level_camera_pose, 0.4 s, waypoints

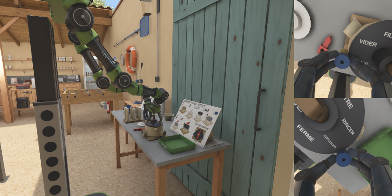R 62 401 1189, 10 100 -1, 98 -10 -16, 21, tips 0 -20 145, 12 18 146, -12 19 146. L 2 401 1337, -4 100 8, 50 9 -86, 21, tips 0 20 144, 12 -17 146, -12 -19 146. Base. Camera 1329, 0 17 99, 100 1 0
R516600547510600499598490484021t500500500i500500500m500500500 L501600584496600508550509414021t500500500i500500500m500500500 B500500500

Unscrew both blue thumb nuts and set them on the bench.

R516600547505600507556491582006t500521491i500486495m500485494 L501600584492600504590509458006t500480491i500517493m500515494
